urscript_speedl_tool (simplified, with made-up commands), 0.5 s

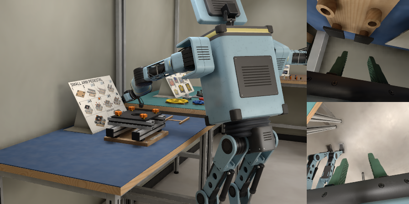R 660 316 2435, 1 100 0, 82 0 58, 48. L -215 451 2466, -73 53 43, -51 0 -86, 48. Base. Camera 525, 0 17 98, 100 -1 0

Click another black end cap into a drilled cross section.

right: speedl(in_tool([0.000, 0.000, 0.000, 0.00, 0.00, 0.00]), a=5)
right: rq_move(144)
left: speedl(in_tool([0.001, -0.001, 0.002, 0.00, 0.00, 0.00]), a=5)
left: rq_move(144)
set_base([0.000, 0.000, 0.000])
